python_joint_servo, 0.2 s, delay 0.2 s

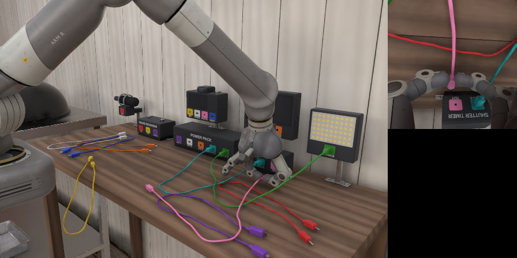R joints 47 42 14 91 -2 43 -147, 624 -341 23, 30 8 -95, -4 100 8, 6, tips 0 -16 157, 30 112 167, 0 13 159, -30 113 166. Torso joints 718. Base. Camera -116 -783 392, 70 67 -25, 69 -72 0
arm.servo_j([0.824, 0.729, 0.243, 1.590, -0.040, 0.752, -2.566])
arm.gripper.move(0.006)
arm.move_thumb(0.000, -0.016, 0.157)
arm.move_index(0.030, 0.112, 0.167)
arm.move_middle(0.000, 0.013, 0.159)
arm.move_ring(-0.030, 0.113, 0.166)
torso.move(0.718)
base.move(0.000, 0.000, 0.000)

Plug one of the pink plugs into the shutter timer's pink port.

arm.servo_j([0.824, 0.704, 0.245, 1.586, -0.050, 0.786, -2.567])
arm.gripper.move(0.000)
arm.move_thumb(0.000, -0.005, 0.151)
arm.move_index(0.030, 0.099, 0.175)
arm.move_middle(0.000, -0.006, 0.148)
arm.move_ring(-0.030, 0.100, 0.175)
